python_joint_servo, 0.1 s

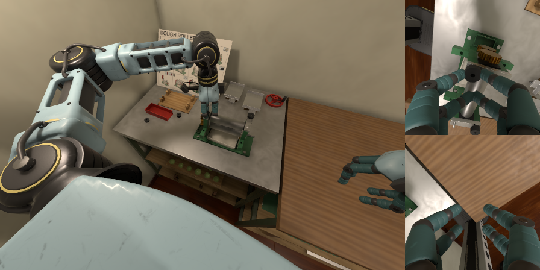R joints 86 73 -71 128 -81 103 -4, 371 -265 215, 0 0 -100, -51 -86 0, 32, tips 19 -24 131, 19 24 131, -19 24 131, -19 -25 131. L joints 92 55 -86 112 -85 88 81, 449 178 176, 4 -11 -99, 92 39 -1, 18, tips 19 17 130, 19 -17 130, -19 -4 126, -19 6 127. Torso joints 711. Base. Head 29 56. Camera 117 34 559, 49 27 -83, 48 -88 0
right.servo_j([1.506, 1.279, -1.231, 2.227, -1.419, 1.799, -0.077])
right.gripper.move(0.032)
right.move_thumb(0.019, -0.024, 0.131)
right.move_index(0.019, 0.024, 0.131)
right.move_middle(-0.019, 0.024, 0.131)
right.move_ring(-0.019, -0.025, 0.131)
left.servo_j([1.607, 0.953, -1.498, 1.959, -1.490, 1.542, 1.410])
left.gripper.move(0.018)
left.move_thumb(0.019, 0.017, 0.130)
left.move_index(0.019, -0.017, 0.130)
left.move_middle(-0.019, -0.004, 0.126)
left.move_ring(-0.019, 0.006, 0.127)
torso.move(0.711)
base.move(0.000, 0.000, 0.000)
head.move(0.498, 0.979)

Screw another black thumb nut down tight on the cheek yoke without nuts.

right.servo_j([1.509, 1.278, -1.229, 2.227, -1.416, 1.802, -0.076])
right.move_thumb(0.019, -0.025, 0.131)
right.move_middle(-0.019, 0.025, 0.131)
left.servo_j([1.594, 0.944, -1.480, 1.935, -1.423, 1.590, 0.701])
left.gripper.move(0.003)
left.move_thumb(0.019, -0.005, 0.120)
left.move_index(0.019, 0.017, 0.111)
left.move_middle(-0.019, 0.017, 0.112)
left.move_ring(-0.019, -0.016, 0.112)
torso.move(0.710)
head.move(0.497, 0.979)
